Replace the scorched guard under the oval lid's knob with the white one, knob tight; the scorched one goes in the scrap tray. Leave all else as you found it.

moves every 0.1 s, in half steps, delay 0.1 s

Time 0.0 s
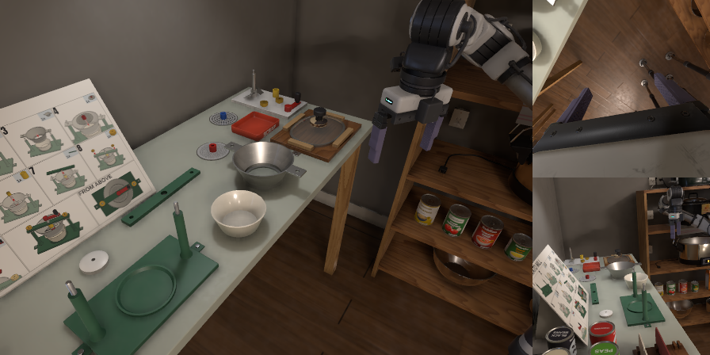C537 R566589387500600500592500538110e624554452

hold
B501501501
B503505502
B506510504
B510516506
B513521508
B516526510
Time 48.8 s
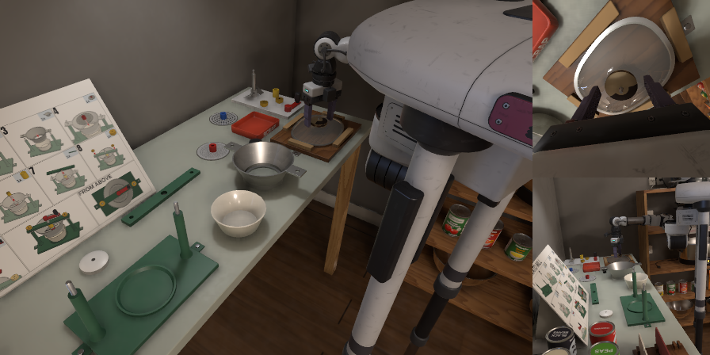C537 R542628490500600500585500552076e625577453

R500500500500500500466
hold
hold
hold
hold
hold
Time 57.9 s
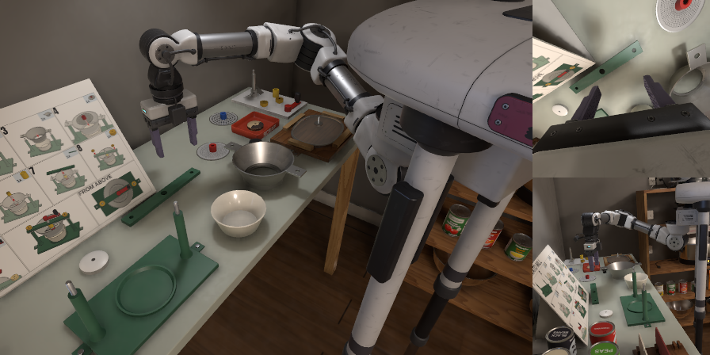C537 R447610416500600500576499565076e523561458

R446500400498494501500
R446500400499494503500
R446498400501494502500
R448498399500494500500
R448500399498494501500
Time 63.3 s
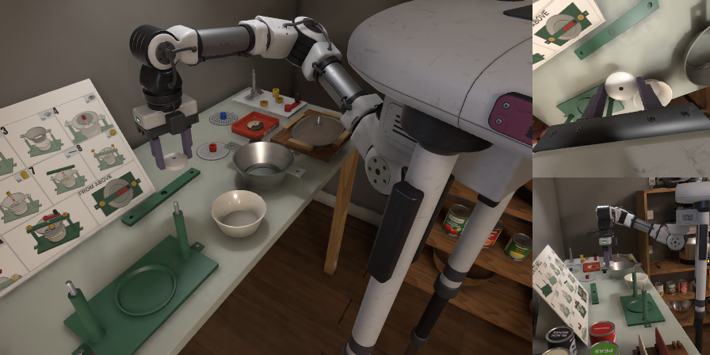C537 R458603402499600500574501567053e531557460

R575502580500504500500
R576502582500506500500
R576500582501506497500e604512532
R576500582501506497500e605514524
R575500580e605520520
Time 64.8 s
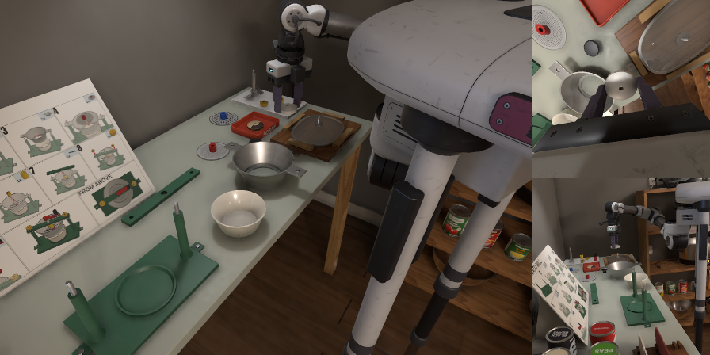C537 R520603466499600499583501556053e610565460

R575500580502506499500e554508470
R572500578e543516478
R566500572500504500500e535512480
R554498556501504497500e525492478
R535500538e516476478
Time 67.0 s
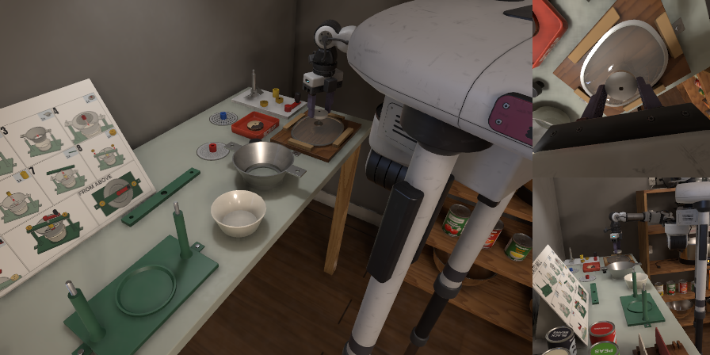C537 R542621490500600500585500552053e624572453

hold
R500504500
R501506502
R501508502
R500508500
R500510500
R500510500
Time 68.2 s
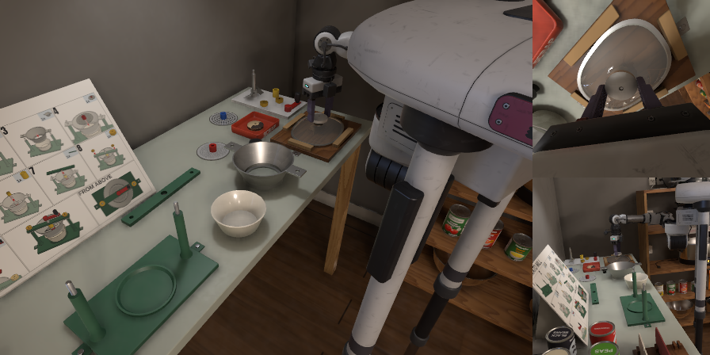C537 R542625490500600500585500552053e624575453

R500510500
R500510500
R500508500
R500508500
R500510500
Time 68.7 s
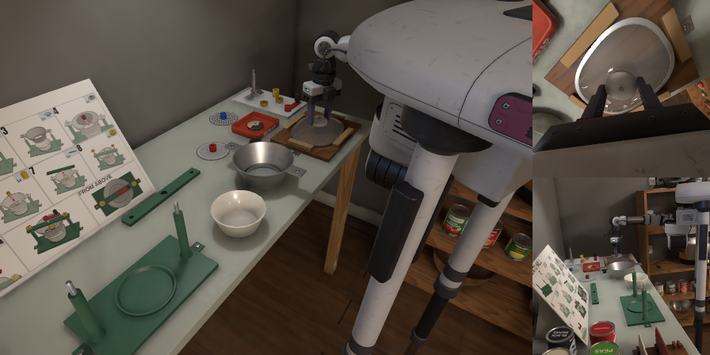C537 R542628490500600500585500552053e625576453

R500512500
R500500500
hold
hold
hold
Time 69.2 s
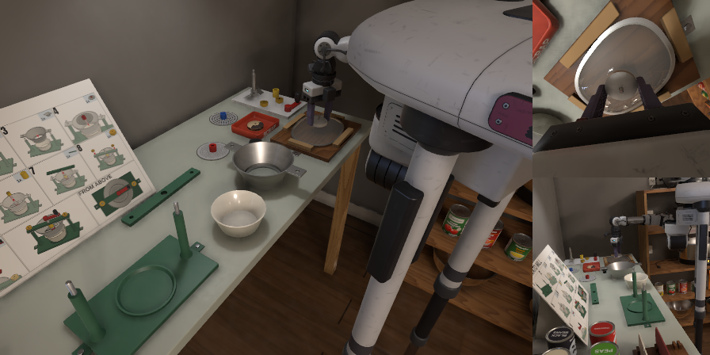C537 R542628490500600500585500552053e625576453

hold
hold
R500500500500500500511
hold
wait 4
R500494500
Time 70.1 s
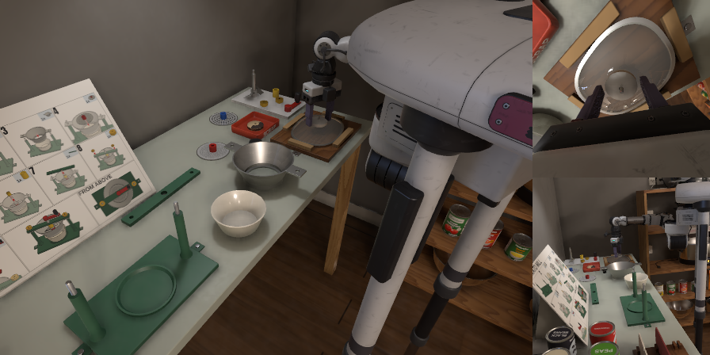C537 R542628490500600500585500552064e625576453

R500472500
R493452495500498500500
R465448480500492500503
R435458466500486500500
R413478455500480500500
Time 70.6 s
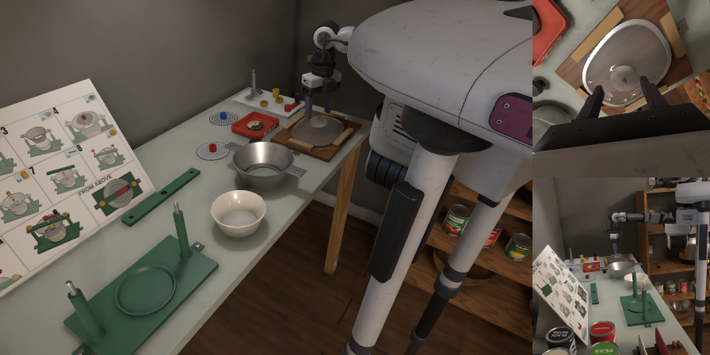C537 R537619487500600500583500555066e619571456

R406492449500478500500
R404500449500478500500
R402502450500478500500
R404500449498478501500
R404500450498478501500
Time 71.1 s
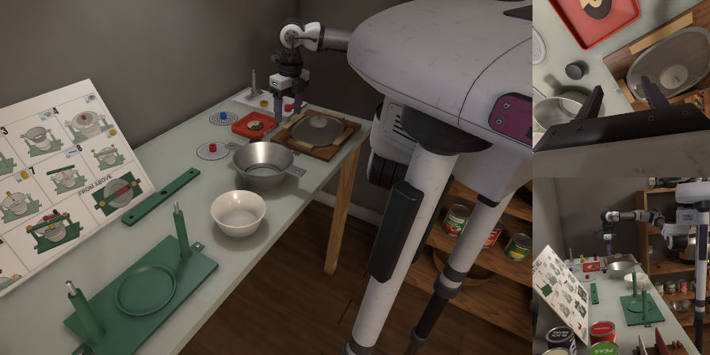C537 R512617474500600500571500571067e599568466

R411508454500480500500
R422516459501482502500
R454528477e458504510
R485534492
R499524498500500500500
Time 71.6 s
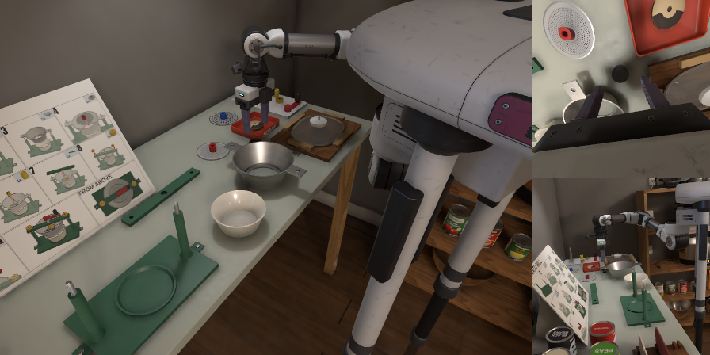C537 R494621465500600500560500580067e584568471

R500508500
hold
hold
hold
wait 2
R500518500
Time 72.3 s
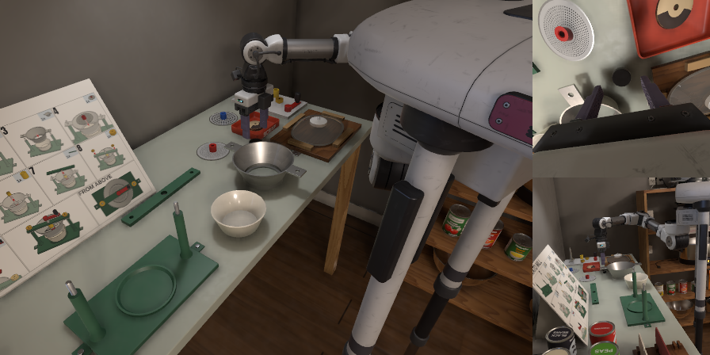C537 R494623465500600500560500580067e584569471

R501538502
R501552502
R501554502
R502546499
R500534500
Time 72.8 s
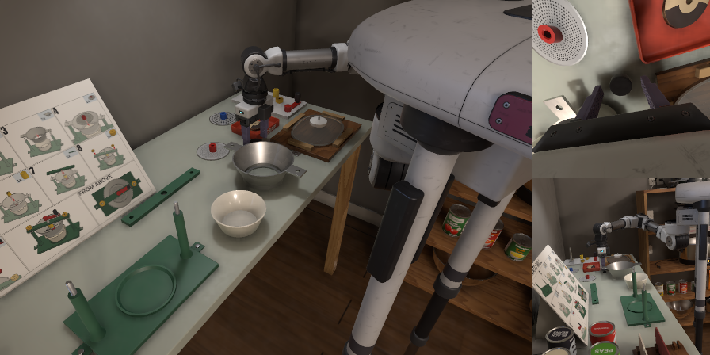C537 R494634465500600500560500580067e584575472

R500518500
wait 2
R500498500500500500461
hold
R500500500
hold
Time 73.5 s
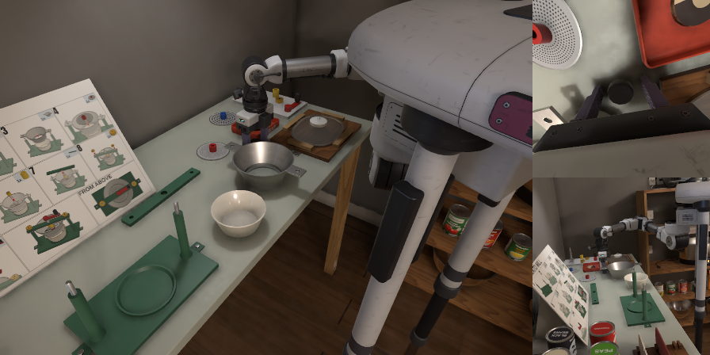C537 R494637465500600500560500580067e584576473

hold
hold
hold
hold
hold
hold
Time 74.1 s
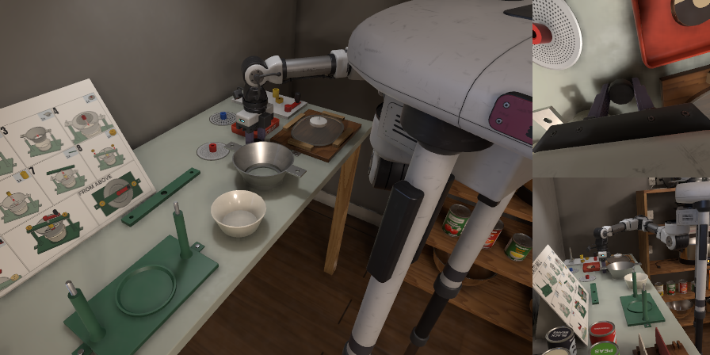C537 R494637465500600500560500580038e584576473

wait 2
R500474500
R503446501
R514422506500502500500
R531414516500506500500
R557432531500514500500
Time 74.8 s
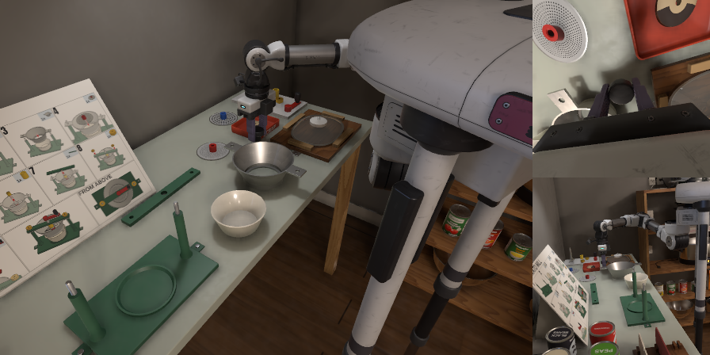C537 R497623467500600500562500579038e587569470

R580460542500518500500
R595484548499520498500
R598498550499522498500
R597504553500522500500
R597504553500522500500
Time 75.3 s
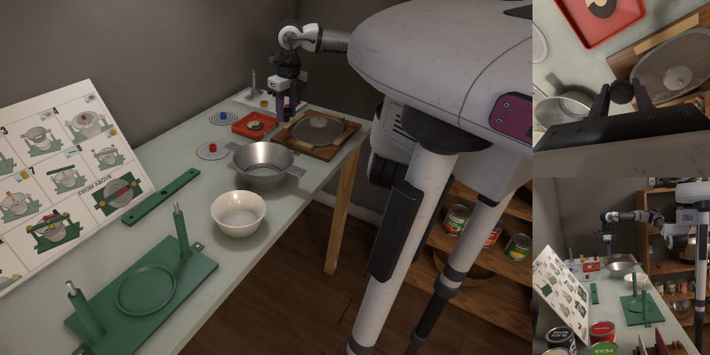C537 R518618477500600500574500567038e605569464

R596504550500520500500
R587504545499520498500e558502461
R568504535499516498500
R546502523502510499500
R524500512502504499500
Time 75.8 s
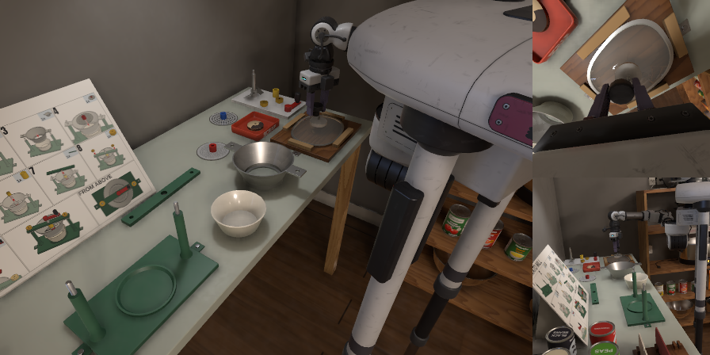C537 R541619489500600500584500553038e623571453

R507500505
hold
hold
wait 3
R500502500
R501504502
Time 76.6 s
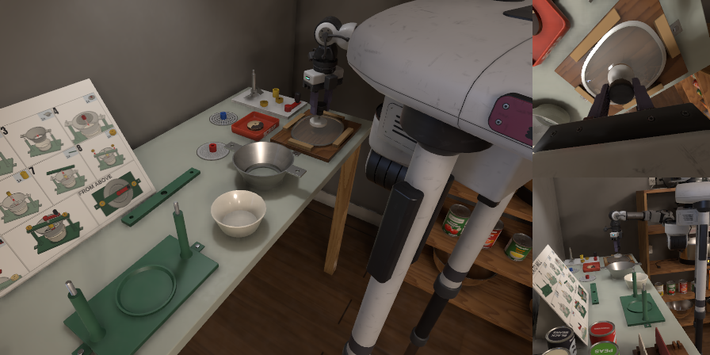C537 R542619490500600500585500553038e624571453

R501506502
R500508500
R500510500
R500510500
R500510500
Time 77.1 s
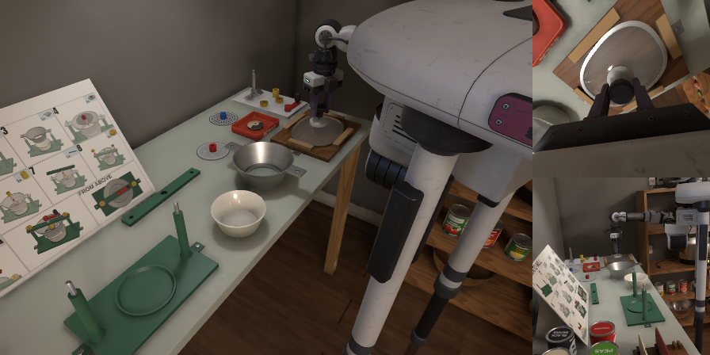C537 R542621490500600500585500553038e624573453

R500508500
R500508500
R500510500
R500510500
R500500500
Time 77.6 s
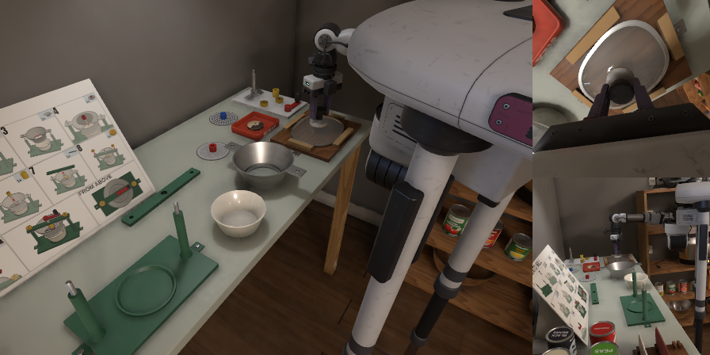C537 R542623490500600500585500553038e624573453

hold
hold
hold
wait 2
R500500500500532500500
R500502500500568500500
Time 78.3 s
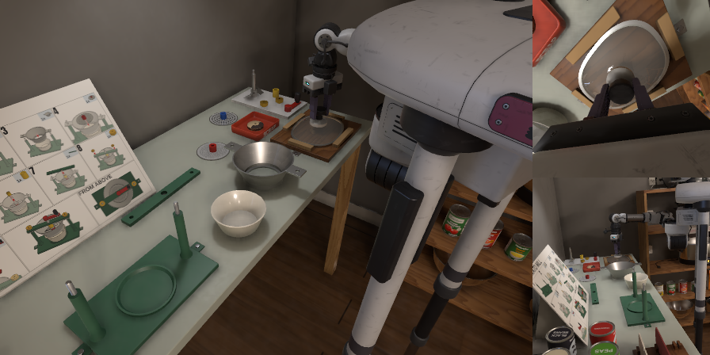C537 R542623490500600500589500546038e624573453

R500502500498592501500
R500502500498604501500
R500502500501610502500
R500502500501612502500
R498502501501612502500
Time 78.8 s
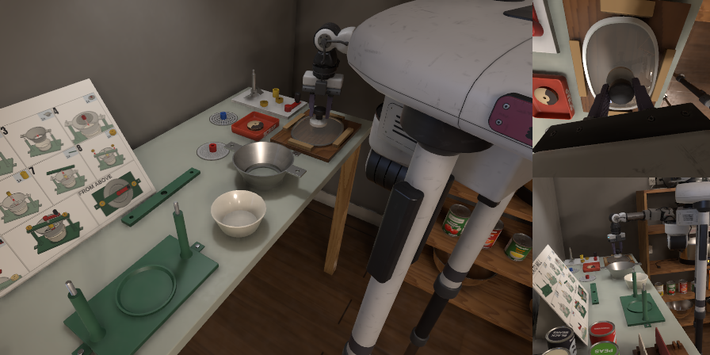C537 R542623490500600500589500455038e623565450

R498502501501612502500e501496497
R498502501501612502500
R498502501501612502500e504512503
R498502501501612502500
R498502501501612502500e501496497
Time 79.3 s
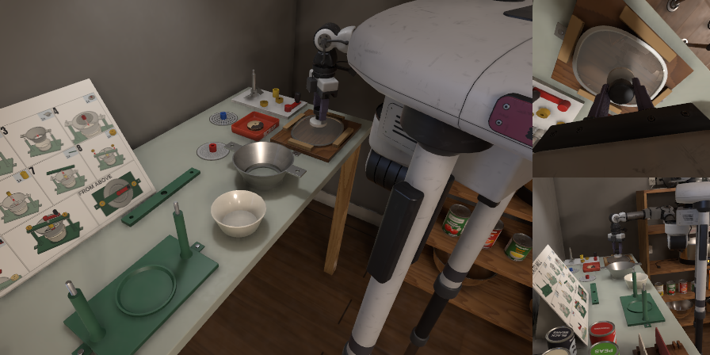C537 R542623490500600499507499400038e623564450

R498502501500612500500e501506502
R498502501500612500500
R498502501502612499500e502510504
R498502501502612499500
R498502501500612500500e499494498
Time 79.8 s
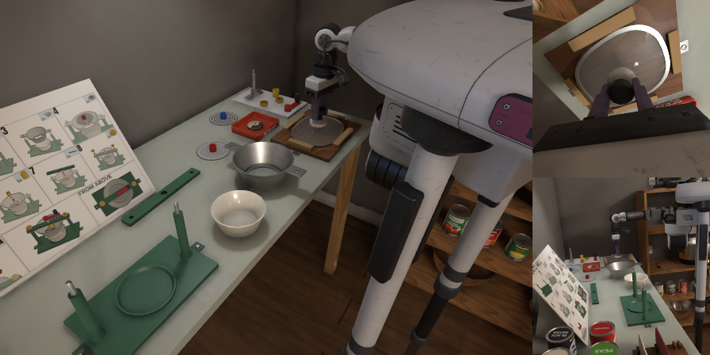C537 R542623490500600499418500443038e623564450

R499502503500612500500e501504502
R499502503502612499500
R499502503502612499500e500500500
R501502502500612500500e501506502
R501502502500612500500e500500500
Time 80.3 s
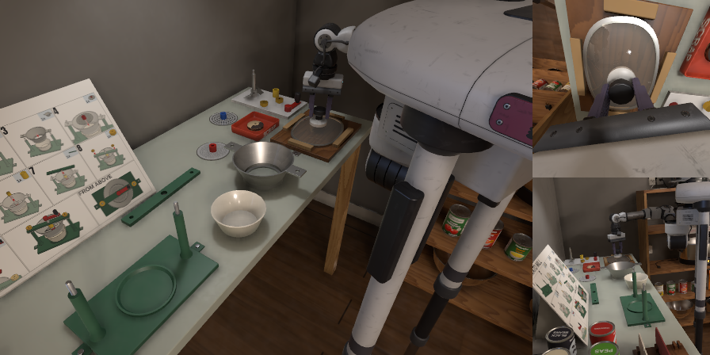C537 R542623490500600500409500541038e623564450

R501502502500612500500e499504503
R501502502500610500500
R501502502500598500500e497484495
R501502502500580500510
R500502500500548500509
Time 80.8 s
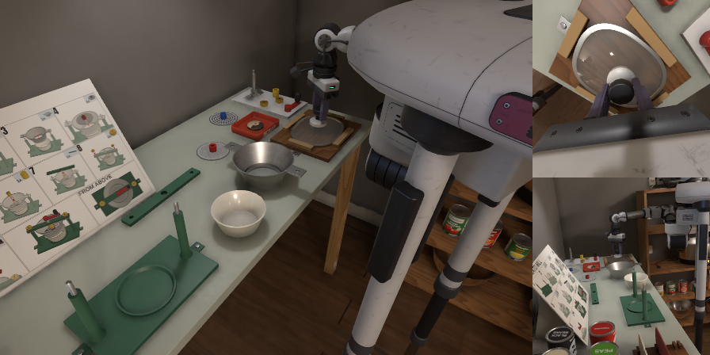C537 R542623490500600500477500597038e623561449

hold
hold
R500500500500494500500
R500500500500468500500
R500500500500440500500
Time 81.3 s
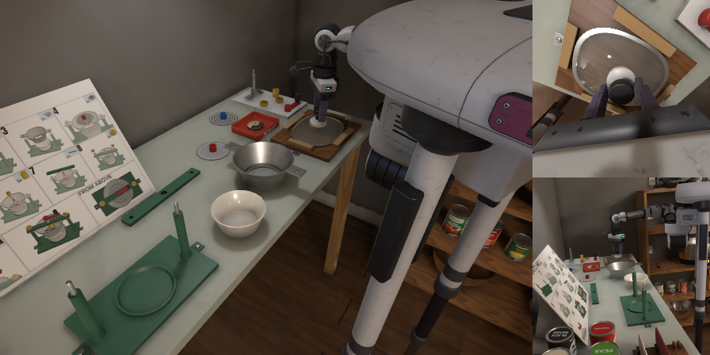C537 R542623490500600500475500597047e623561449

R501500502500414500500
R500500500500400500500
R500500500502394499500
R500500500502392499500
R500500500500392500500e501536511
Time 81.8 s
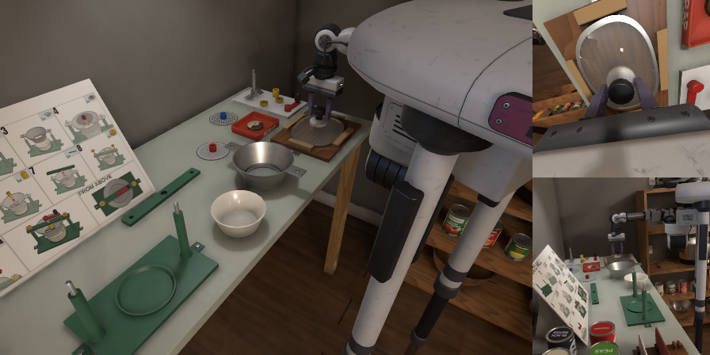C537 R542623490500600500409500541047e624569451

R500500500499392498500
R500500500500394500500
R500500500500394500500
R500500500500392500500
R500500500500392500500
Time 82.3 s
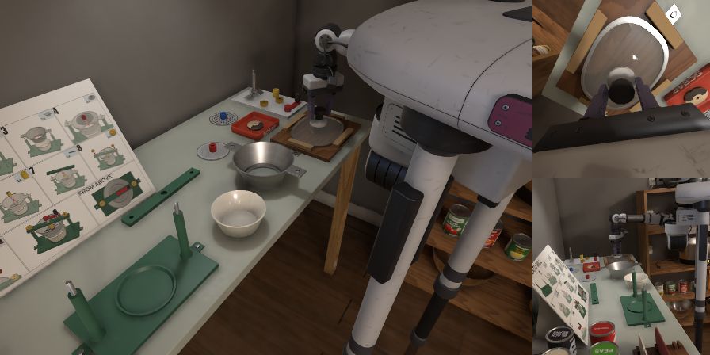C537 R542623490500600500415500447047e624577454

R500500500500392500500e500498500
R500500500500392500500
R500500500502394499500
R500500500500394500500e499510503
R500500500500392500500e500484496
